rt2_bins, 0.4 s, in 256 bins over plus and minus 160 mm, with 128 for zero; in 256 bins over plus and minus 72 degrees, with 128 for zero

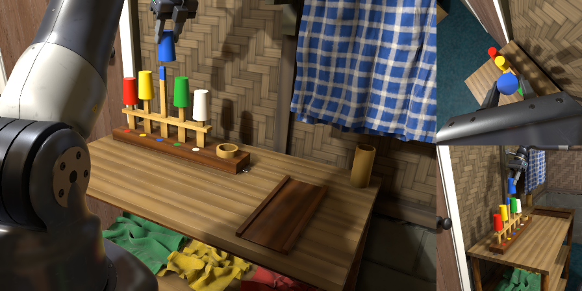R 672 283 336, 20 45 -87, 91 -42 0, 41. Base. Camera -135 -358 466, 79 46 -40, 51 -86 2

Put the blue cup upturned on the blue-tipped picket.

0 137 148 120 128 128 127 164 128 128 128
